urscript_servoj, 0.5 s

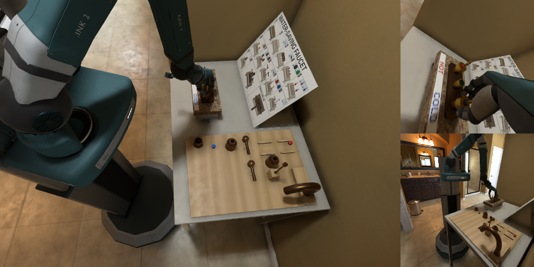R joints -57 45 128 -31 -20, 309 395 123, 20 -6 -98, 29 96 0, 24, tips 14 25 124, 24 65 125, 5 64 125. Torso joints 818. Base. Camera 408 -140 772, -10 46 -88, 97 26 2
servoj([-1.0025, 0.7790, 2.2287, -0.5431, -0.3438])
rq_move(191)
set_thumb([0.014, 0.025, 0.124])
set_index([0.024, 0.065, 0.125])
set_middle([0.005, 0.064, 0.125])
set_torso([0.818])
set_base([0.000, 0.000, 0.0000])

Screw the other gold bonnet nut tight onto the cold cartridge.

servoj([-0.9801, 0.7751, 2.2191, -0.5027, -0.0610])
rq_move(233)
set_thumb([0.019, 0.061, 0.110])
set_index([0.021, 0.046, 0.119])
set_middle([0.005, 0.047, 0.117])
set_base([0.000, 0.000, -0.0002])
